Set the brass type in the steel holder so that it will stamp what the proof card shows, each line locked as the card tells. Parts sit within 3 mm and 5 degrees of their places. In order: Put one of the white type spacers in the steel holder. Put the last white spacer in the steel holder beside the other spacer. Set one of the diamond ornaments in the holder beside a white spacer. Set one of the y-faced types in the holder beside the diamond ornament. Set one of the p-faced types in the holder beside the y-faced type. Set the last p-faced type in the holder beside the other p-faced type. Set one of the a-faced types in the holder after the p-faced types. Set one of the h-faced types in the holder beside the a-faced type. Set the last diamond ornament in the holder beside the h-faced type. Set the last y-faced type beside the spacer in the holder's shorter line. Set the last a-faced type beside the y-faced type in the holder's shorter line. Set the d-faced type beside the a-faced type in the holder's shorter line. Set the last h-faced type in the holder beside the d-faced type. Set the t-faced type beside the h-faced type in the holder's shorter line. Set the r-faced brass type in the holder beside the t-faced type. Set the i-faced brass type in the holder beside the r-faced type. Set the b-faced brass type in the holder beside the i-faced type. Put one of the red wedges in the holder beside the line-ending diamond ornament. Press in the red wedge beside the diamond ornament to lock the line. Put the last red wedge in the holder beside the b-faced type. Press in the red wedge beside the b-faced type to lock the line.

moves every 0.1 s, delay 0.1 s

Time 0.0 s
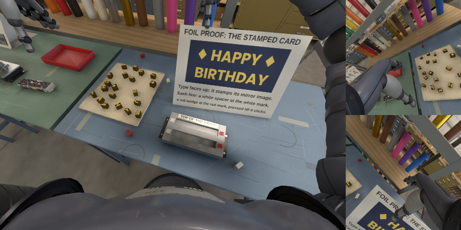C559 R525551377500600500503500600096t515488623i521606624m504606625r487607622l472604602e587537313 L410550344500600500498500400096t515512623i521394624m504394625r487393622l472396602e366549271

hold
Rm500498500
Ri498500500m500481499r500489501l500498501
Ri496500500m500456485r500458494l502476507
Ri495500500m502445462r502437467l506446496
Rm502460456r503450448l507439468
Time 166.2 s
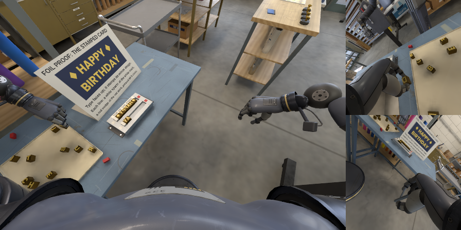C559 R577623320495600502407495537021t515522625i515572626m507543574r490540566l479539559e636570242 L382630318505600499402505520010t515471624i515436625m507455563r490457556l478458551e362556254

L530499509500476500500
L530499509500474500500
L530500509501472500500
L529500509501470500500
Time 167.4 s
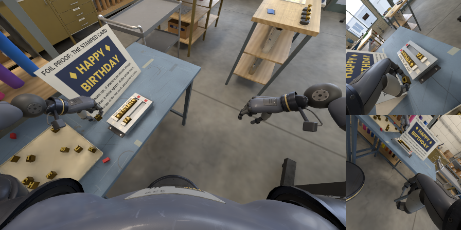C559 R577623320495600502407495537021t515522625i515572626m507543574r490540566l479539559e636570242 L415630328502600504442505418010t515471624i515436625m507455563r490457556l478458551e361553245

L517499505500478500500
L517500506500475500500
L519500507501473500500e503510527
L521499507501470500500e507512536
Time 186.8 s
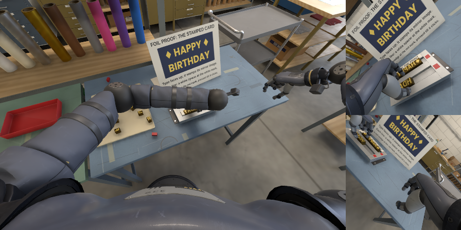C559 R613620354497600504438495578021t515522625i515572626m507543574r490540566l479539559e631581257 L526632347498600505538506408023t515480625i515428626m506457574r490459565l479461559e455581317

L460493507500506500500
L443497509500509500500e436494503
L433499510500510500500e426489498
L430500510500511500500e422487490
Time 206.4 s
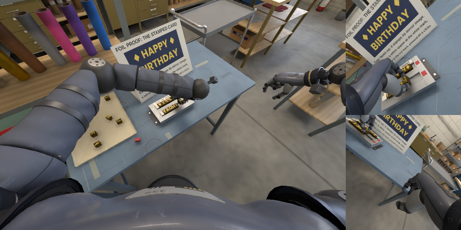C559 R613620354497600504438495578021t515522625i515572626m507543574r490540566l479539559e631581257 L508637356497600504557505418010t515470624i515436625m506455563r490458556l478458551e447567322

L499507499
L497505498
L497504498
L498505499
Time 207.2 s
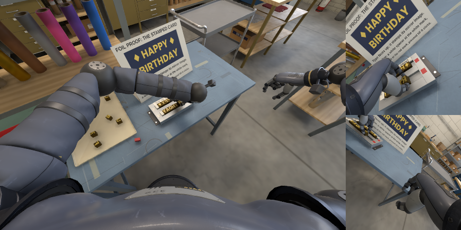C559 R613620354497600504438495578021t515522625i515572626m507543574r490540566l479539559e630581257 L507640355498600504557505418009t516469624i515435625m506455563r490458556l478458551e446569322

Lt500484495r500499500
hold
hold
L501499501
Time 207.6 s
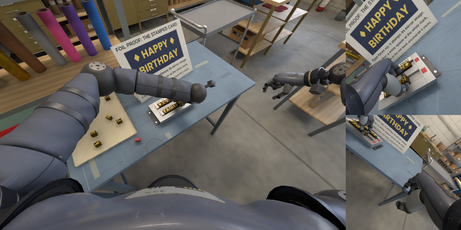C559 R613620354497600504438495578021t515522625i515572626m507543574r490540566l479539559e631581257 L507640355498600504557505418009t516469624i515434625m506455563r490457556l478458550e447569322

L503494502
L503487502t500483495i503520493e503490502
L501482500
L500487499
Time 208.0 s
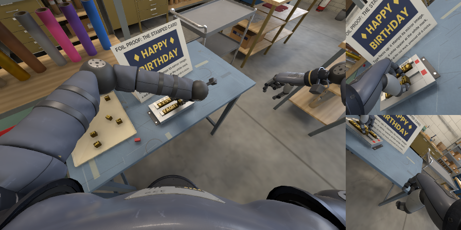C559 R613620354497600504438495578021t515522625i515572626m507543574r490540566l479539559e631581257 L508636356497600504557505418010t515470624i515436625m506455563r490457556l478458550e447566322

hold
hold
hold
hold
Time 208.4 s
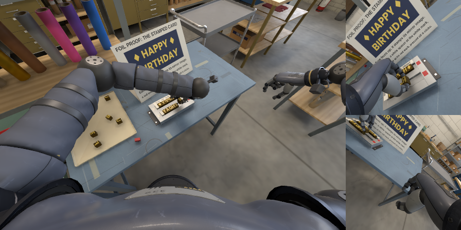C559 R613620354497600504438495578021t515522625i515572626m507543574r490540566l479539559e631581257 L508635356497600504557505418010t514470624i515436625m506455563r490457556l478458550e447565322

hold
L500504501501498500500
L500508502501497500500t502481494i503518494
L500510502500497500500
L500510501500499500500
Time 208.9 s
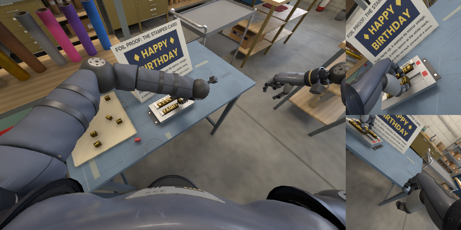C559 R613620354497600504438495578021t515522625i515572626m507543574r490540566l479539559e631581257 L508637356497600505559505420010t514470624i515436625m506455563r490457556l478458550e448568322

L498508499
L497505498
L497503498
L498502498
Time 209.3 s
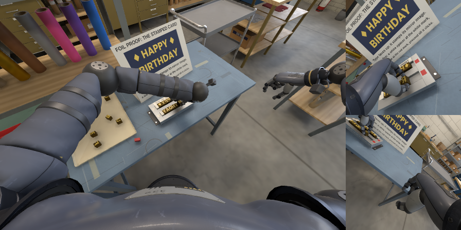C559 R613620354497600504438495578021t515522625i515572626m507543574r490540566l479539559e631581257 L507640356497600505560505420010t514470624i515436625m506455563r490457556l478458550e448569322

L498501499
L498500499
L499501499
L499502499
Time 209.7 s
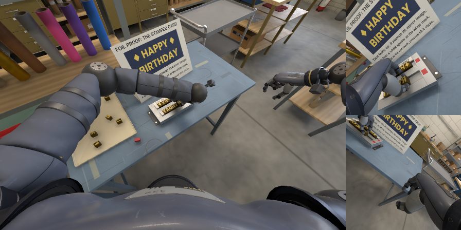C559 R613620354497600504438495578021t515522625i515572626m507543574r490540566l479539559e631581257 L507641356497600505560505420010t514470624i515436625m506455563r490457556l478458550e447570322

hold
hold
L502498501
L503494502
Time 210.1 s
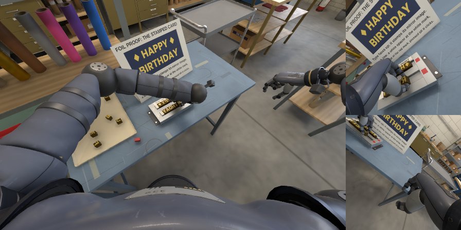C559 R613620354497600504438495578021t515522625i515572626m507543574r490540566l479539559e631581257 L507641356497600504560505420010t514470624i515436625m506455563r490457556l478458550e447570322

L503485502
L501480501e501486503
L500486500e500489502
L500495499
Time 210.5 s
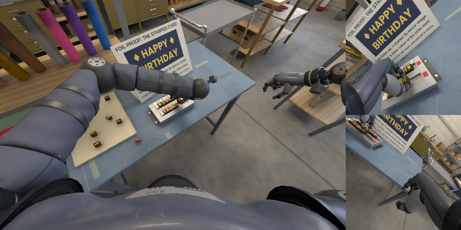C559 R613620354497600504438495578021t515522625i515572626m507543574r490540566l479539559e631581257 L507635356497600505560506420010t514470624i515436625m506455563r490457556l478458550e448566322

hold
Lt503481494
hold
L500499500
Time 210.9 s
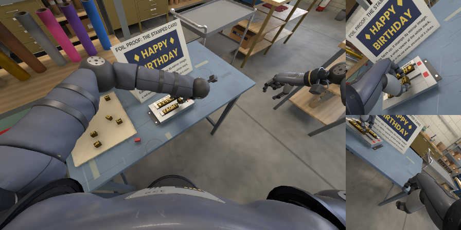C559 R613620354497600504438495578021t515522625i515572626m507543574r490540566l479539559e631581257 L508635356497600505560505420010t515470624i515436625m506455563r490457556l478458550e448566322

hold
hold
L501503500
L503506500500501500500
L502508500
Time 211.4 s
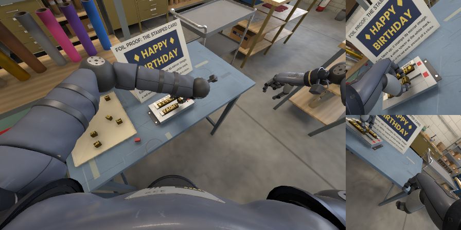C559 R613620354497600504438495578021t515522625i515572626m507543574r490540566l479539559e631581257 L508636356497600505559505420010t515470624i515436625m506455563r490457556l478458550e448567322

L500508500
L498507499
L497505498
L497505498
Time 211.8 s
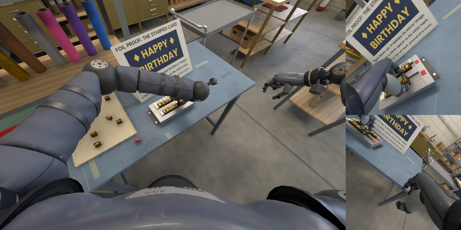C559 R613620354497600504438495578021t515522625i515572626m507543574r490540566l479539559e631581257 L508639356497600505559505419010t515470624i515436625m506455563r490457556l478458550e448568322

L498505498
L498503499
L498503498
L498504499
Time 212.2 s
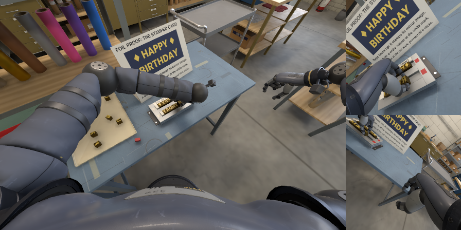C559 R613620354497600504438495578021t515522625i515572626m507543574r490540566l479539559e631581257 L507640356497600505559505419010t516470624i515436625m506455563r490457556l478458550e448569322

L499504499
L499504499
hold
hold
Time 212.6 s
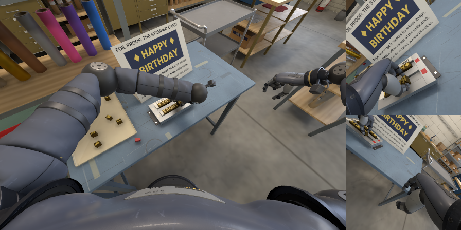C559 R613620354497600504438495578021t515522625i515572626m507543574r490540566l479539559e631581257 L507640356497600505559505419010t516470624i515435625m506455563r490457556l478458550e447569322

L501499500
L503494501
L502487502
L501483501
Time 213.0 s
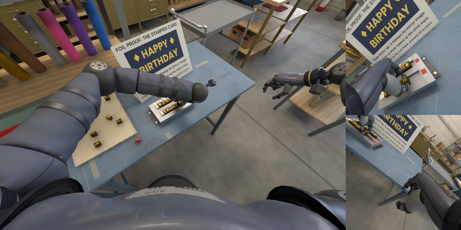C559 R613620354497600504438495578021t515522625i515572626m507543574r490540566l479539559e631581257 L508639356497600504559505419010t516470624i515435625m506455563r490457556l478458550e448568322

L500488500
L500495499
hold
hold
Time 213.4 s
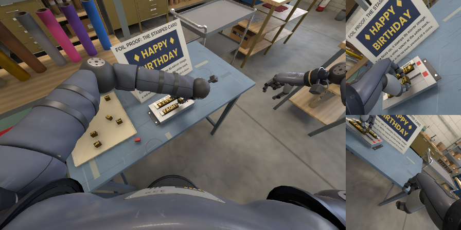C559 R613620354497600504438495578021t515522625i515572626m507543574r490540566l479539559e631581257 L508635356497600505559505419010t516470624i515435625m506455563r490457556l478458550e447567322

hold
L500503500499501500500
L501506501499502500500
L500508501
L500509500e502500500
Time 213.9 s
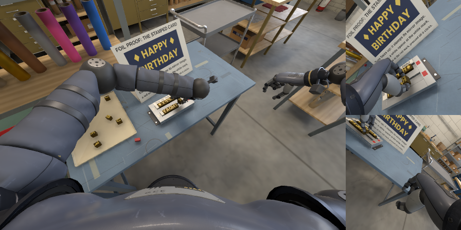C559 R613620354497600504438495578021t515522625i515572626m507543574r490540566l479539559e631581257 L508637356497600504558505418010t516470624i515435625m506455563r490457556l478458550e448568322

L499507498e500501500
L498504498t500482494e499501500
L497504498e497504499
L497505499e497504499
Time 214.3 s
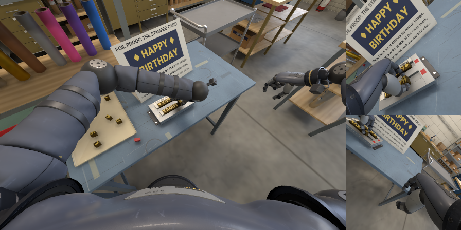C559 R613620354497600504438495578021t515522625i515572626m507543574r490540566l479539559e631581257 L508639356497600504557505418010t515470624i515435625m506455563r490457556l478458550e447568322

L498504498e499501500
L498502498
L499504499
hold
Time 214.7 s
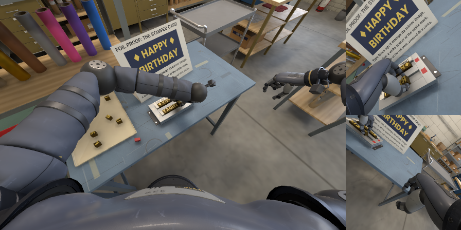C559 R613620354497600504438495578021t515522625i515572626m507543574r490540566l479539559e631581257 L507640355497600504558505418010t515470624i515435625m506455563r490457556l478458550e447568322

L499504499
hold
hold
L501499501
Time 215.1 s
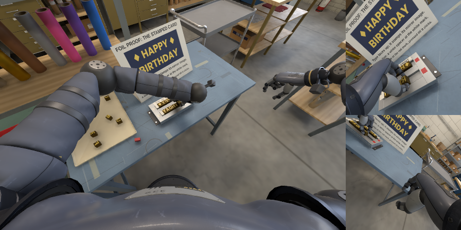C559 R613620354497600504438495578021t515522625i515572626m507543574r490540566l479539559e631581257 L507640355498600504558505418009t515470624i515435625m506455563r490457556l478458550e447568322

L503494502
L503487502
L501483500
L500487499
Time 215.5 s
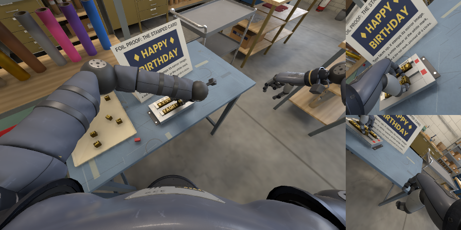C559 R613620354497600504438495578021t515522625i515572626m507543574r490540566l479539559e631581257 L508638356497600504557504418010t515470624i515435625m506455563r490457556l478458550e447567322

hold
hold
hold
hold
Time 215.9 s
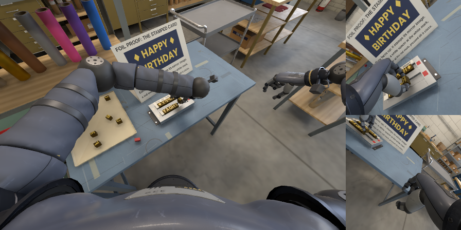C559 R613620354497600504438495578021t515522625i515572626m507543574r490540566l479539559e631581257 L508634356497600504557505418010t515470624i515435625m506455563r490457556l478458550e447566322

hold
L500500501500497500500
L501501502501495500500
L501503502501496500500
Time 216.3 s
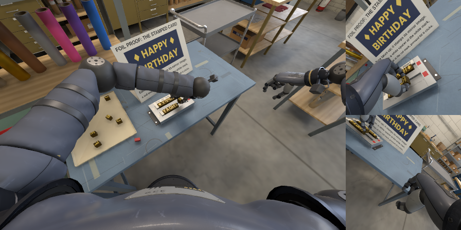C559 R613620354497600504438495578021t515522625i515572626m507543574r490540566l479539559e631581257 L508635356497600504560505420010t515470624i515435625m506455563r490457556l478458550e448566322

L501505502
L500507501
L499508500
L498507499
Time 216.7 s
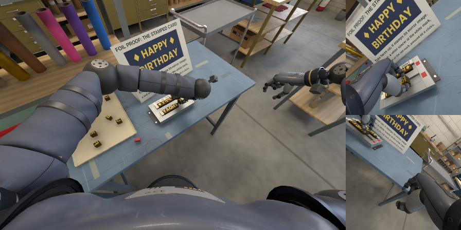C559 R613620354497600504438495578021t515522625i515572626m507543574r490540566l479539559e631581257 L508638357497600504562505421010t515470624i515435625m506455563r490457556l478458550e449568322

L497505498
L497505498t502482494i503519494
L498505498
L499503499
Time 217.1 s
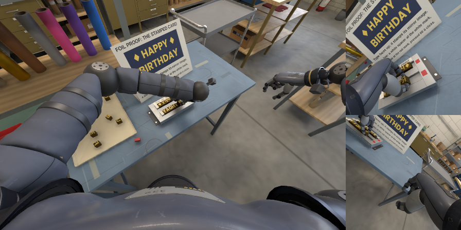C559 R613620354497600504438495578021t515522625i515572626m507543574r490540566l479539559e631581257 L507640356497600504562505421010t515470624i515435625m506455563r490457556l478458550e449570321

L499501499
L499502499
L499503499
L499503499
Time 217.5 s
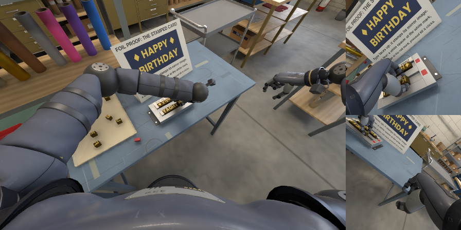C559 R613620354497600504438495578021t515522625i515572626m507543574r490540566l479539559e631581257 L507641356497600504561505421010t514470624i515435625m506455563r490457556l478458550e448570321

hold
hold
Lt501491498i501510498
Lt500501500i500501500
Lt500502500i500499500
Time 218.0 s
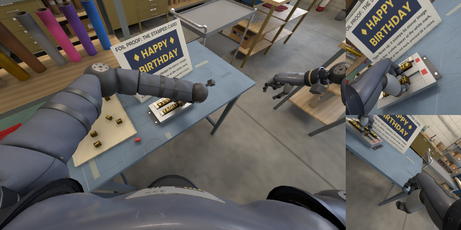C559 R613620354497600504438495578021t515522625i515572626m507543574r490540566l479539559e631581257 L507641356497600504561505421010t514470624i515435626m506455563r490457556l478458550e448570321

Lt500503500i500498500
Lt500504500i500497500
Lt500507500i500495499m500501503r500501502l500501501
Lt500508501i500496500m500501507r500503503l501503503
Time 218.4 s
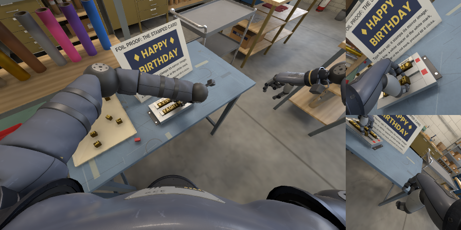C559 R613620354497600504438495578021t515522625i515572626m507543574r490540566l479539559e631581257 L507641356497600504562505421014t514472624i515431626m506455563r490457556l478458551e448570321

Lt501508501m500502507r500502506l500502504
Lt501507501m500500506r500501504l501501506
Lt501507501m500500505r500500503
L500495500m500500502r500500502l501500504e500495501
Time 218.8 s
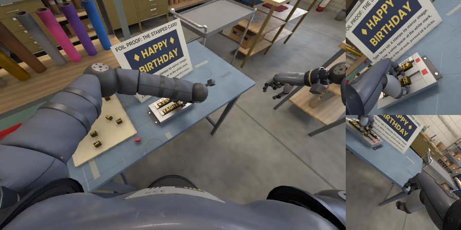C559 R613620354497600504438495578021t515522625i515572626m507543574r490540566l479539559e631581257 L507641356497600504562505421020t515477624i515428626m506457571r490460561l478460556e448570322

L500485500m500500502r500500502l500500502e498489502
L499477500t500499500r500500502e497485503
L498475499t500497500r500500502l500500501
L488480499500503500500t500496500r500500502
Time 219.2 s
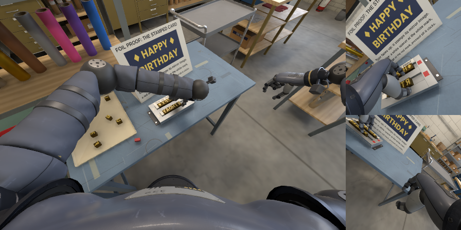C559 R613620354497600504438495578021t515522625i515572626m507543574r490540566l479539559e630581257 L507634356497600504562505421024t515481625i515428626m507457573r490460564l478460559e447565322

L472488499500507500500m500500501
L454495498500511500500r500500501
L440498497500515500500e433485492
L433500496499517500500e426482484
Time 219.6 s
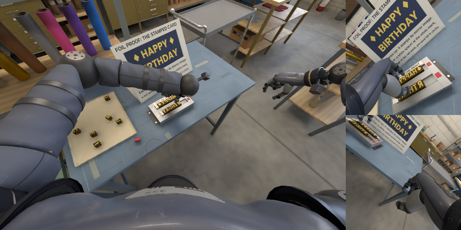C559 R613620354497600504438495578021t515522625i515572626m507543574r490540566l479539559e630581257 L496630355497600505554506416021t515478625i515428626m507457574r490460566l478460559e433562322

L432500496499517500500e425484475
L433500496500517500500e425489465
L433499496500517500500e428489456
L432500496500517500500e433489448
